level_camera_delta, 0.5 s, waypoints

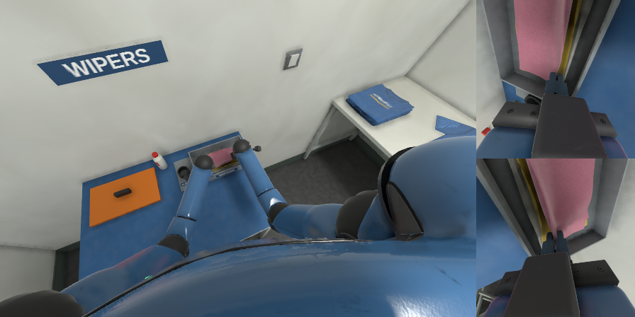R 4 809 517, -5 92 39, -37 -38 85, 8. L -169 810 430, -15 93 35, 37 38 -85, 2. Base. Head -16 58. Camera 853, 0 85 53, 100 0 0

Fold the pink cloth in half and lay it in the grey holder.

R500500501500500500497 L500500501499500500498 B500500500 E501500
